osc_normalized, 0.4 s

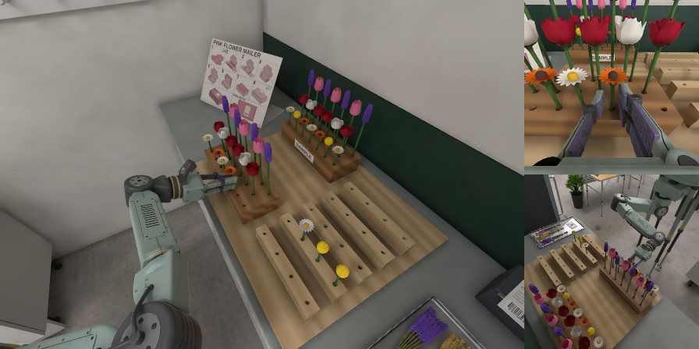R 794 237 105, 94 1 -33, 1 -100 0, 23. Base. Camera 670 -238 645, 31 60 -74, 88 -48 -2

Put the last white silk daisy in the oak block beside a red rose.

[-0.061, 0.002, 0.014, 0.000, 0.000, 0.000, 0.60, 0.000, 0.000, 0.000]
